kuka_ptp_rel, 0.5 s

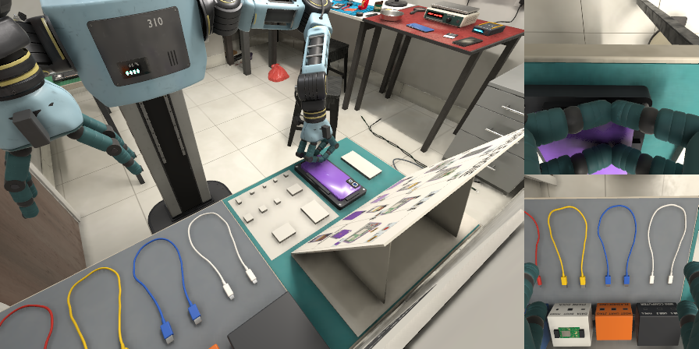R joints 122 46 -103 98 -67 98 141, 463 -198 1046, 0 0 -100, 0 100 0, 112, tips 19 -66 131, 19 66 131, -19 66 131, -19 -66 131. L joints 60 80 -83 122 -119 64 139, 427 315 775, 27 0 -96, 0 100 0, 0, tips 19 5 109, 19 -6 109, -19 -6 109, -19 6 109. Torso joints 623. Base. Camera 809 -123 1297, -59 37 -71, 56 83 -3

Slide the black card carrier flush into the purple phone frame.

L: PTP_REL {A1 -0.14, A2 0.68, A3 0.15, A4 0.88, A5 -0.03, A6 0.09, A7 0.20}
L: GRIP(0.4)
L: SET_thumb({thumb_x 0.0, thumb_y -1.0, thumb_z -0.5})
L: SET_index({index_x 0.0, index_y 1.1, index_z -0.7})
L: SET_middle({middle_x 0.0, middle_y 1.0, middle_z -1.4})
L: SET_ring({ring_x 0.0, ring_y -1.0, ring_z -1.4})
